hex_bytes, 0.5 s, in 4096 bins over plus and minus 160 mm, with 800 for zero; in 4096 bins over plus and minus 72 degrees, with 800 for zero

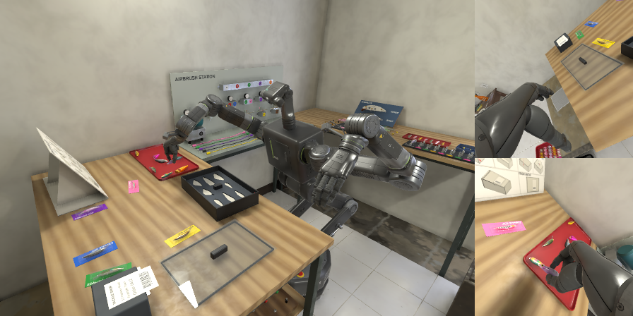R -324 523 1148, 0 100 0, -81 0 59, 3, tips 15 34 124, 16 60 126, 7 44 67, -10 41 60, -21 40 54. L 270 408 657, 0 100 0, 77 0 64, 96, tips 15 12 123, 21 -106 124, 4 -106 125, -13 -107 122, -28 -104 102. Base. Camera 625, 0 41 91, 100 0 0

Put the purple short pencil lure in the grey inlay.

7122117E380780248FFFF80681A7F78017E37F38018017EF7FB80D8007FE8087F4800800800800800800000800800800800800800800800800800800800800800800800800800
